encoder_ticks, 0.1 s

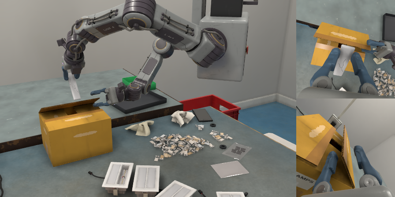R joints 75 -6 33 60 -50 34 42, 501 111 191, 71 70 0, 35 -36 87, 34. L joints 132 37 30 86 18 -30 -72, 532 230 327, 41 -42 -81, -71 -70 0, 23. Torso joints 538. Base. Camera -74 1242 672, 27 -89 -36, -96 -29 -1
2903,1982,2418,2732,1482,2439,2527,34,3554,2468,2390,3027,2258,1707,1233,23,538,0,0,2048

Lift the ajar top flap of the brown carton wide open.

2900,1974,2426,2713,1503,2431,2541,34,3554,2468,2390,3027,2258,1707,1233,20,538,0,0,2048
